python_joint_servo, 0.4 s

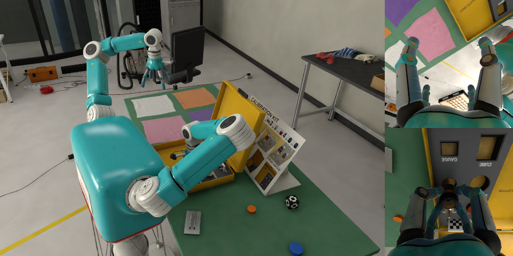R joints 123 37 -102 121 111 -59 62, 322 -51 89, 0 0 -100, 82 57 0, 30, tips 0 -21 123, 21 0 123, 0 22 123, -22 0 123. L joints 156 85 -118 104 -47 103 -48, 350 333 357, 0 0 -100, 0 -100 0, 126, tips 0 73 123, 73 0 123, 0 -73 123, -73 0 123. Torso joints 340. Base. Camera -164 -861 952, 42 71 -56, 86 -52 -1
right.servo_j([2.144, 0.654, -1.773, 2.106, 1.941, -1.032, 1.087])
right.gripper.move(0.030)
right.move_thumb(0.000, -0.021, 0.123)
right.move_index(0.021, 0.000, 0.123)
right.move_middle(0.000, 0.022, 0.123)
right.move_ring(-0.022, 0.000, 0.123)
left.servo_j([2.724, 1.489, -2.065, 1.813, -0.825, 1.798, -0.837])
left.gripper.move(0.126)
left.move_thumb(0.000, 0.073, 0.123)
left.move_index(0.073, 0.000, 0.123)
left.move_middle(0.000, -0.073, 0.123)
left.move_ring(-0.073, 0.000, 0.123)
torso.move(0.340)
base.move(0.000, 0.000, 0.000)

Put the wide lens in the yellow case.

right.servo_j([2.131, 0.645, -1.787, 2.110, 1.919, -1.014, 1.100])
right.gripper.move(0.015)
right.move_thumb(0.000, -0.010, 0.118)
right.move_index(0.005, 0.000, 0.115)
right.move_middle(0.000, 0.004, 0.115)
right.move_ring(-0.007, 0.000, 0.116)
left.servo_j([2.725, 1.488, -2.065, 1.811, -0.824, 1.800, -0.838])
